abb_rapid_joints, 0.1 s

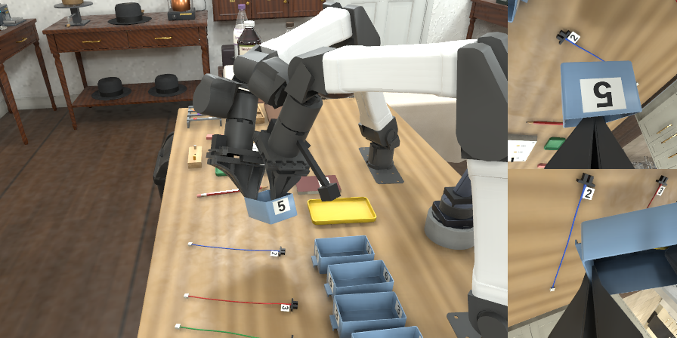R joints 32 26 80 48 70 16, 402 0 105, 15 51 -85, -39 82 42, 1. L joints 44 14 86 58 94 -28, 363 53 136, 32 -20 -93, 91 35 24, 0. Camera 403 673 558, 0 -87 -50, -100 2 -3
T_ROB_R: MoveAbsJ [32.2,26.4,79.8,48.4,69.6,16.2], vmax, fine, tool0;
T_ROB_R: g_MoveTo 0.5;
T_ROB_L: MoveAbsJ [44.1,14.2,86.4,57.7,94.4,-28.0], vmax, fine, tool0;
T_ROB_L: g_MoveTo 0.0;

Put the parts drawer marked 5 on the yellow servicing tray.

T_ROB_R: g_MoveTo 0.0;
